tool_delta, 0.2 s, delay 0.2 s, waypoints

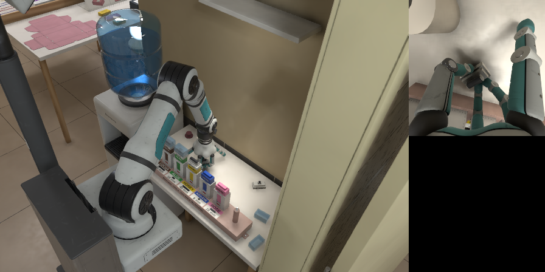R 29 1158 1079, -2 100 6, 18 6 -98, 23, tips 0 -23 144, 101 -33 139, 7 16 144, -8 17 143, -99 -32 140. Base. Camera 1185, 2 68 74, 100 -3 0

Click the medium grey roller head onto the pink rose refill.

R500495420500500500485t500530479i495502503m493471481r505480488l500500500 B500500500
